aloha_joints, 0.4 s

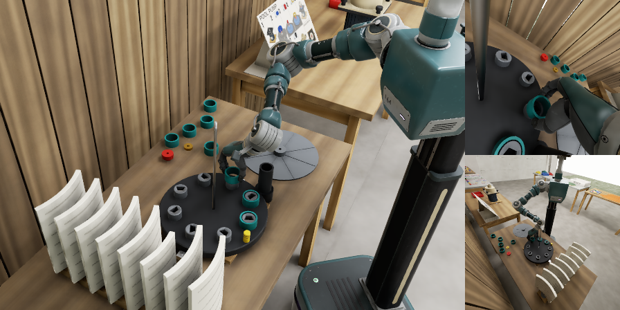R joints 48 44 -83 109 24 -99 124, 463 -188 792, 0 1 -100, 55 -84 -1, 45, tips 15 14 124, 24 74 125, 7 74 125, -10 43 55, -22 42 51. Torso joints 732. Base. Camera 754 883 1801, -20 -74 -64, -97 22 4
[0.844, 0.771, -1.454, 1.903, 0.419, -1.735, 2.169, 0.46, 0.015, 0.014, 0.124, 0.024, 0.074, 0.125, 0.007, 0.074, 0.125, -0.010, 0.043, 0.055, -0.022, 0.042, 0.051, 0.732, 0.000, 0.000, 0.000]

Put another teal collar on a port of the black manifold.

[0.829, 0.764, -1.459, 1.882, 0.402, -1.713, 2.176, 0.31, 0.016, 0.032, 0.122, 0.023, 0.064, 0.123, 0.006, 0.064, 0.122, -0.010, 0.043, 0.055, -0.021, 0.042, 0.051, 0.732, 0.000, 0.000, 0.000]
